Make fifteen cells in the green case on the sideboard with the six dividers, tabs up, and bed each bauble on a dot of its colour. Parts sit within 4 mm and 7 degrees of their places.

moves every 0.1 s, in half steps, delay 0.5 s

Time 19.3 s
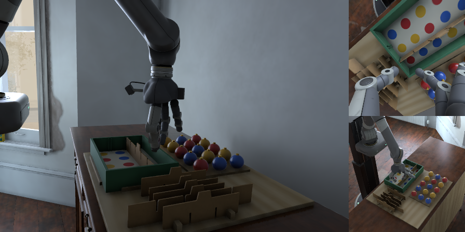C510 R495543423499600500527500596042t500467676i530624658m500532678r470624657e422407415

R536502441499536498500
R534502442497536499500
R534502442498536501500
R535502444500534500500
R533500445499534498500
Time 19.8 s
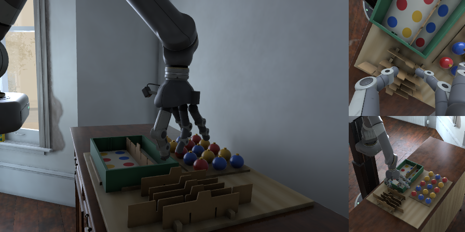C510 R505543407499600501559500580042t500467676i530624658m500532678r470624657e428411411

R528500453499530498500
R521500467499522498500
R514500477499514498500
R506500489
hold
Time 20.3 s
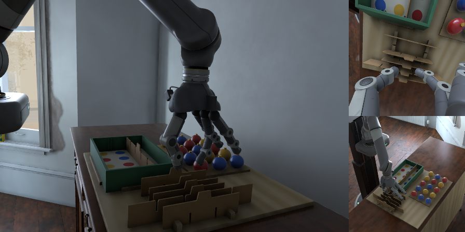C510 R516544389499600500585501552042t500467676i530624658m500532678r470624657e437418407

hold
hold
R500514500
R497530499
R497536499
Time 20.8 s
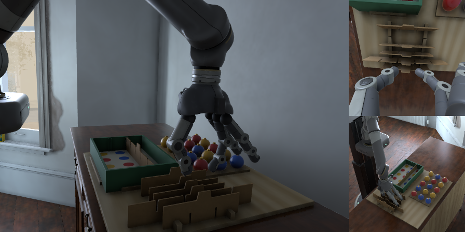C510 R519544384500600500591500542042t500467676i530624658m500532678r470624657e439420405

R499534498500500500500
R499530498
R500524500
R500516500
R500510500
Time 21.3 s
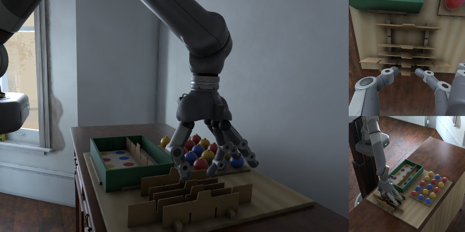C510 R519548384500600500591500542042t500467676i530624658m500532678r470624657e441421405

hold
hold
Rt500505500m500496500
Rm500495500
Rt500506500
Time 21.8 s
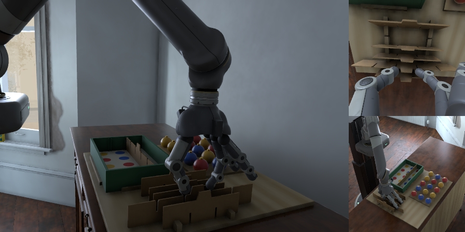C510 R519555383500600500591500542042t500467676i530624658m500532678r470624657e444425404

Rt500505500m500495500
Rt500505500m500495500
Rt500505500
Rt500501500m500499500
Rt500504498i500499500m500495498r500498502
Rt500507497i500496503m500489496r500494505
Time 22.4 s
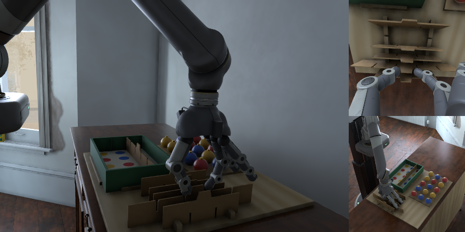C510 R519555383500600500591500542034t500471676i530624658m500528678r470624657e444425404

Rt500509497i500492506m500486496r500493506
Ri500493506m500487496r500492506
R498490501i500495504r500492506
R498478501i500497502r500492506
R500462500r500492505
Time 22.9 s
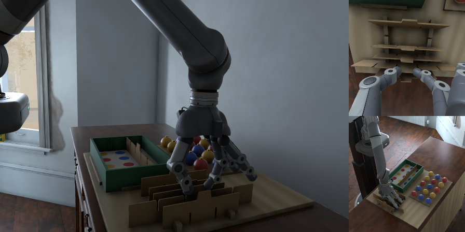C510 R519555383500600500591500542026t500475676i530620661m500524678r470623659e444425404

R500448500i500498501r500492505
R500434500i500498501r500492505
R500430500i500496502r500492505
R500440500i500495503r500492504
R500458500i500495503r500493503
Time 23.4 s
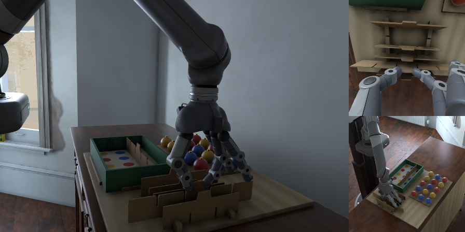C510 R519552384500600500591500542025t500475676i530610669m500524678r470612667e443424404

R500478500i500495503r500495502
Rr500496502
hold
hold
R487500516500490500500
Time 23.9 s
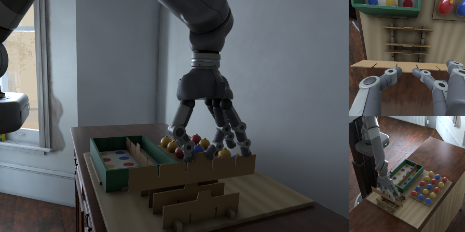C510 R519534383500600500591500542025t500475676i530604672m500524678r470598675e435417406

R472500531500478500500
R461500542500470500500
R457498546502466499500
R456500549503464501500
R456500549503464501500
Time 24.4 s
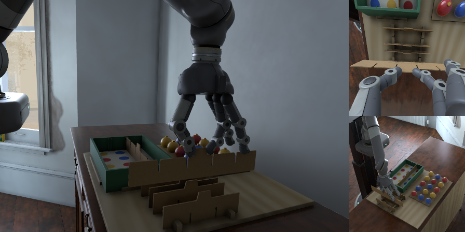C510 R519533384500600500590500543025t500475676i530601674m500524678r470594676e435416406

R456500549500466500500
R456498549500466500500
R456498549503464501500
R457500548503464501500
R456500549503466501500
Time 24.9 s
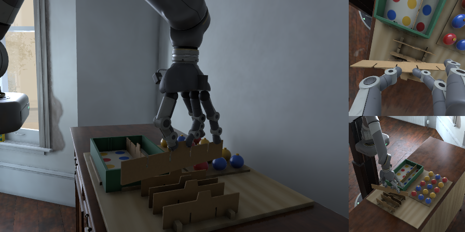C510 R507533396500600501573499569025t500475676i530601674m500524678r470594677e427410409

R456500549503466501500
R456500549500466500500
R456500549500466500500
R456500549503464501500
R456500549503464501500
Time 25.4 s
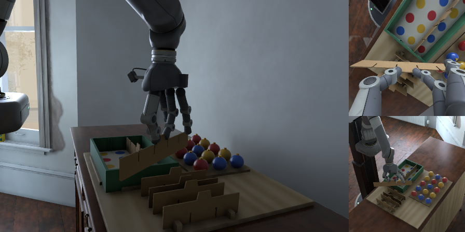C510 R495533410500600502545498589025t500475676i530601674m500524678r470594677e417404411

R457500548503466501500
R456498549503466501500
R456500549502466499500
R456500549502464499500
R456502549501464502500
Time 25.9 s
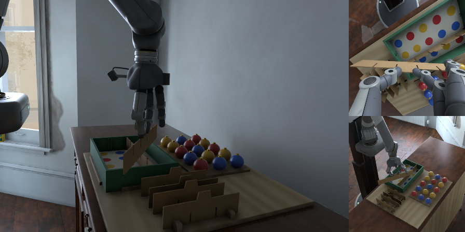C510 R482533424500600503512497599025t500475676i530601674m500524678r470594677e409400414

R457502548501466502500
R462508544503470501500
R465512536502478499500
R478514525502488499500
R488514514
